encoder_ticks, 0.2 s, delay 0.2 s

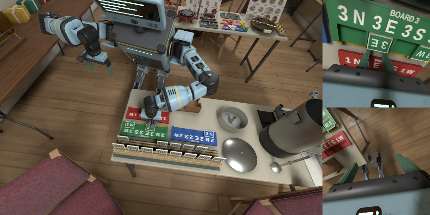R joints 150 39 -88 117 -64 96 -99, 409 -140 242, 0 0 -100, 0 -100 0, 110. L joints 133 41 -109 102 96 -77 71, 515 202 27, -5 0 -100, 20 -98 -1, 34. Torso joints 295. Base. Camera 923 343 833, -55 -12 -83, -30 95 6
3755,2486,1047,3382,1325,3146,917,110,3556,2509,808,3211,3145,1174,2859,34,295,0,0,2048

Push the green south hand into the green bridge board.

3759,2485,1049,3380,1328,3149,918,110,3620,2547,792,3300,3082,1187,2919,34,292,0,0,2048
